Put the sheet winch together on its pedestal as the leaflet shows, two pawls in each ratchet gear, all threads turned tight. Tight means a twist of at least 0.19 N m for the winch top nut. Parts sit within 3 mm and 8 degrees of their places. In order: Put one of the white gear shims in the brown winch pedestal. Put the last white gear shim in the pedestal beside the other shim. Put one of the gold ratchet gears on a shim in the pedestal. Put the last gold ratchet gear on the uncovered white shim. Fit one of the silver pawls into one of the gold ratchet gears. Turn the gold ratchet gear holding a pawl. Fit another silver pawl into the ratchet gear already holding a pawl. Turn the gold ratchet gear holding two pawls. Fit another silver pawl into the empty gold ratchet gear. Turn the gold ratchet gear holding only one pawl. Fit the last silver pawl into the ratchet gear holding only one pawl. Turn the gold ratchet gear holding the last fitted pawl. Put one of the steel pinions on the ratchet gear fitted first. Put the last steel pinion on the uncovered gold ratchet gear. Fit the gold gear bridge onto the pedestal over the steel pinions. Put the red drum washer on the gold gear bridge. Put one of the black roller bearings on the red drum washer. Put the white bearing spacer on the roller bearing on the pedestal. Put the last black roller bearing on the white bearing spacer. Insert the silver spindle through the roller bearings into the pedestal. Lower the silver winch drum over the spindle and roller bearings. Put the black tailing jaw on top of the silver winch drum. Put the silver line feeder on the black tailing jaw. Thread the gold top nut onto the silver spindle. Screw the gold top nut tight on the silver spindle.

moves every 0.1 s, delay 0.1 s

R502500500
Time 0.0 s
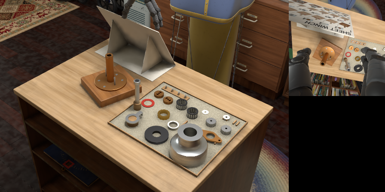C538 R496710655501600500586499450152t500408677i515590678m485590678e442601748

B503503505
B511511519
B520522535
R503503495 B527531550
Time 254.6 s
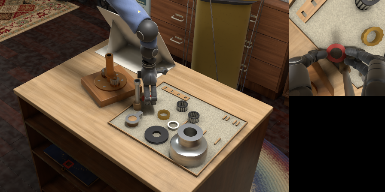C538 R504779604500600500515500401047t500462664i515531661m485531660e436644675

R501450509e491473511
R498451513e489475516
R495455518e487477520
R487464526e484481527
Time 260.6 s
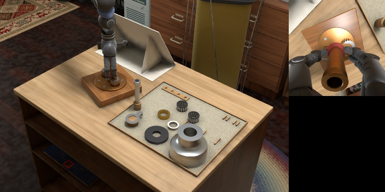C538 R459765633500600500514500401066t500451676i515530676m485550678e415635720

R501516502501500501500t500499500i500543504
R501516501t500500502i500544503
Ri500546502
Ri500548501
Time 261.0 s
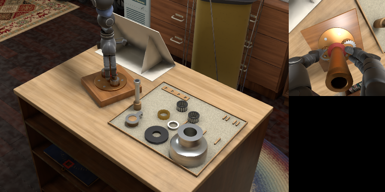C538 R459765633502600497515497401071t500448676i515534676m485550678e414635723

Ri500550500
Ri500551499
R502514498i500552498
R502511497i500553498
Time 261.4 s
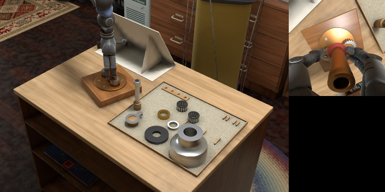C538 R459765634502600497515496401072t500448676i515536675m485550678e414635724

R502503497i500554497
R502491496i500554496
R503475494i500552495
R503460496i500519497e501483498
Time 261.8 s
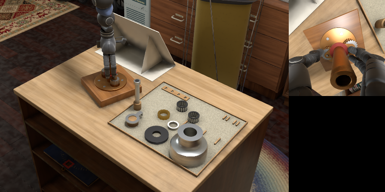C538 R459762633501600498515498401092t500448676i515576676m485550678e414634723

R502451500i500475504e499479506
R501450503i500466505e499481508
R501459503i500473503
R501472501i500486501
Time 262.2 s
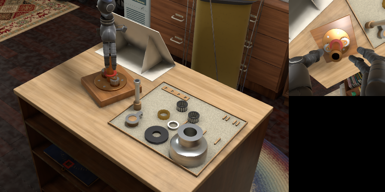C538 R459742633500600499515499401083t500449676i515560678m485550678e413626726

R501485500
R502494500
hold
hold
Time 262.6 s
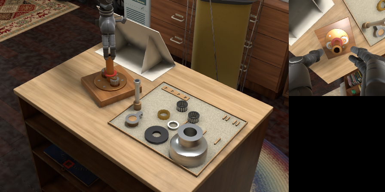C538 R459737633500600500515500401079t500448676i515551678m485550678e414625726

R501500501
Rt500498501i500501501m500503501
Rt500489503i500511502m500512502
Rt500477503i500520502m500526502
Rt500470501i500532500m500529501
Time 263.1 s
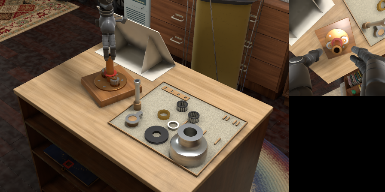C538 R459737633500600500515500401103t500436679i515561680m485563681e414625726

Rt500473498i500529498m500527498
Rt500485498i500519497m500517497
Rt500492498
Rt500495498m500503499
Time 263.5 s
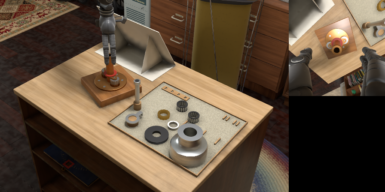C538 R459737633500600500515500401152t500410678i515590678m485590678e414625726

Rt500497499
R504499499500499500500t500508500i500492500m500492500
R510498497500497500500t500513500i500488500m500488500
R521499492500493500500i500489500m500489500e505489484
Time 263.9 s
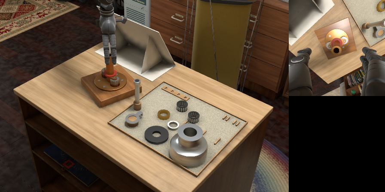C538 R461736632500600500517500401144t500416677i515582679m485582679e414625724

R532502486500489500500t500508499i500490499m500490499e510482471
R540505481500485500500t500507500i500489500m500489500e513485463
R544510480500484500500t500507500i500489500m500489500e514495460
R546514481500483500500t500507500i500488500m500489500e516499458
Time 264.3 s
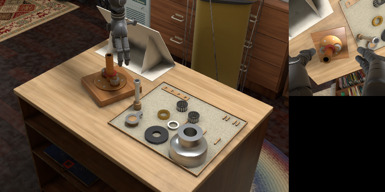C538 R476739625500600501536501407120t500426677i515569678m485569678e420619708

R546516481499483500500t500507500i500489500m500489500e517501459
R545517481499483500500t500507500i500489500m500489500e518503460
R545519480500484499500t500508500i500488500m500488500e521505458
R544520480500484499500t500509500i500488500m500489500e523507458
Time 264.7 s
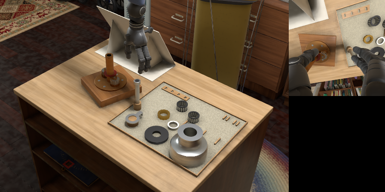C538 R495746616499600501558501419098t500435677i515555678m485555678e429620688

R544522480499484499500t500509500i500488500m500488500e523511461
R544522481499484500500t500509500i500488500m500488500e524518462
R544522482499484500500t500509500i500495500m500495500e524518464
R543521482499484499500t500509500i500495500m500495500e528514464
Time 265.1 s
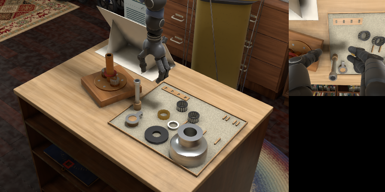C538 R514756607499600501576501435073t500446677i515542678m485542678e440625670

R543521481499484499500t500511500i500497500m500496500e529512465
R543522481500484500500t500512500e532513464
R544522481499484500500t500505499i500494499m500494499e534512465
R541522483499486500500t500502500i500499500m500499500e533513469
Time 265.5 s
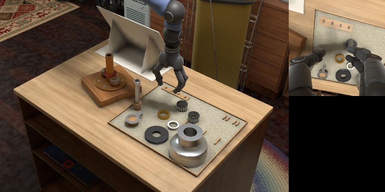C538 R532765599500600501589501455057t500458677i515538678m485538678e455630654

R534521486499488500500t500502500e527515476
R524518490499491499500e518512483
R513514495499495499500i500501500m500501500
R505508498
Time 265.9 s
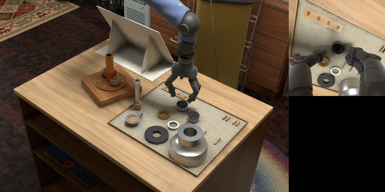C538 R542772593500600500595500468055t500460677i515538678m485538678e464635646

hold
hold
hold
hold
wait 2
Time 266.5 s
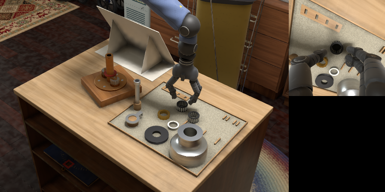C538 R543773593500600500595500468056t500460677i515538678m485538678e464636646

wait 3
R501505502
R500510503
R500516503
R500520502
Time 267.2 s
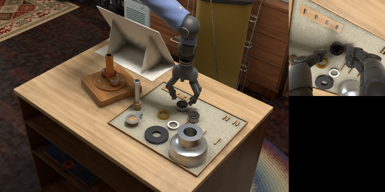C538 R543776594500600500595500468056t500460677i515538678m485538678e464639646

R500520501
R501516501500499500500
R501510501
R501505501
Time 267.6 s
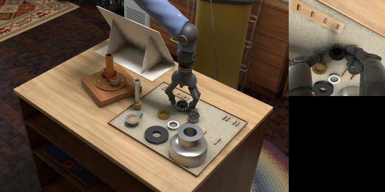C538 R542784594500600500595500469056t500460677i515538678m485538678e465643645

hold
R501501501
hold
hold
Rt500505500i500495500m500495500
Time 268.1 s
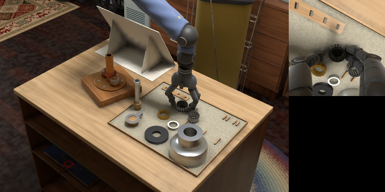C538 R542785594500600500595500468056t500460677i515538678m485538678e465644645

Rt500512500i500488500m500488500
Rt500512500i500488500m500488500
Rt500505499i500496499m500496499
Rt500510496i500493497m500494497
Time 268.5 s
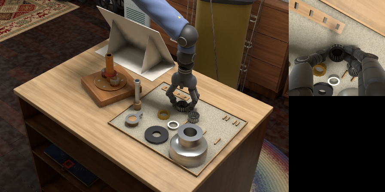C538 R542785594500600500595500468041t500467677i515531679m485531679e465644645

Rt500516494i500488496m500489496
Rt500517494i500487496m500488496
Rt500517495i500485496m500486497
hold
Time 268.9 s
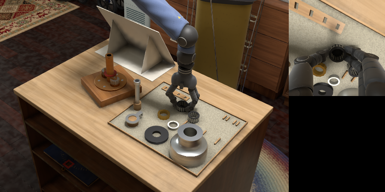C538 R542785594500600500595500468039t500469676i515531678m485530678e465644645

hold
R501498501
R500496501
R495490503
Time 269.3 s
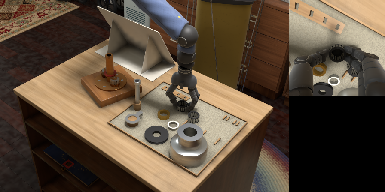C538 R542784594500600500595500468039t500469676i515531678m485530678e465643646

R488484506
R477478512
R467474517e470480524
R462472519e467477530
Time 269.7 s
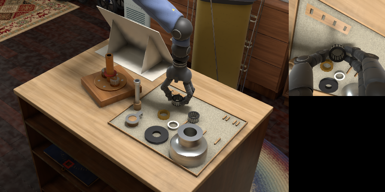C538 R533775599500600500595500468039t500469676i515531678m485530678e456637653

R460472519e468477532
R459473520
R460472519
R460472519
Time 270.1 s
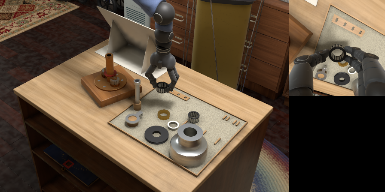C538 R515763607501600499595499468039t500469676i515531678m485530678e441628669

R460472520e474482538
R460472520
R460472520
R459472520501501501500
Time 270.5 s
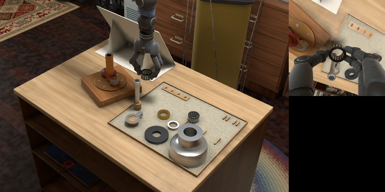C538 R497751615501600499595499469039t500469676i515531678m485530678e429622687

R459472520e479487542
R459472519e482487541
R459473519e482490544
R459476521e484496544
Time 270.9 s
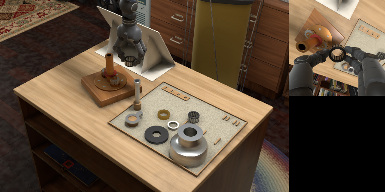C538 R479739624500600499595499468039t500469676i515531678m485530678e420617707

R458480521e486499542
R462489519e488502537
R468498516e491504530
R478503511
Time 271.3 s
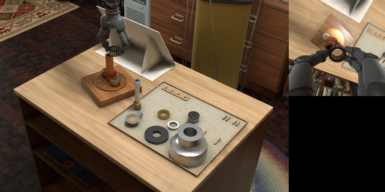C538 R462734632501600499595499468039t500469676i515531678m485530678e415617723

R489505506
R497503502
hold
hold
